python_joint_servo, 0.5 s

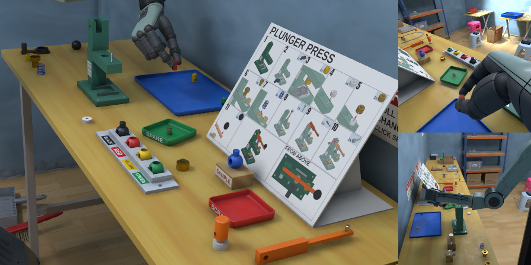R joints 36 25 70 -53 -97 145, 423 -505 124, 9 -66 -75, -99 -13 0, 1, tips 19 40 148, 22 68 150, 8 54 76, -13 50 68. Torso joints 732. Camera -740 -1565 623, 71 58 -40, 65 -75 6
arm.servo_j([0.633, 0.433, 1.220, -0.931, -1.685, 2.528])
arm.gripper.move(0.001)
arm.move_thumb(0.019, 0.040, 0.148)
arm.move_index(0.022, 0.068, 0.150)
arm.move_middle(0.008, 0.054, 0.076)
arm.move_ring(-0.013, 0.050, 0.068)
torso.move(0.732)

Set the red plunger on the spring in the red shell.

arm.servo_j([0.808, 0.242, 1.558, -0.948, -1.613, 2.322])
arm.gripper.move(0.000)
arm.move_thumb(0.020, 0.050, 0.146)
arm.move_index(0.023, 0.059, 0.147)
arm.move_middle(0.008, 0.053, 0.077)
arm.move_ring(-0.013, 0.052, 0.068)
